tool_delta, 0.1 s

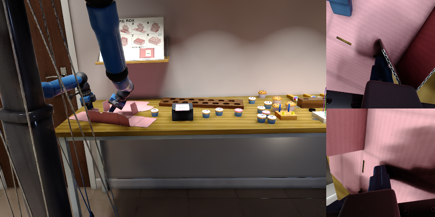R -354 475 1410, -59 78 21, 80 59 7, 0. L -443 454 1336, 14 99 9, -7 10 -99, 0. Base. Camera 493, -1 31 95, 100 4 0

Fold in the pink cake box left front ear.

R495509511498500500500 L527512501490497494501 B500500500
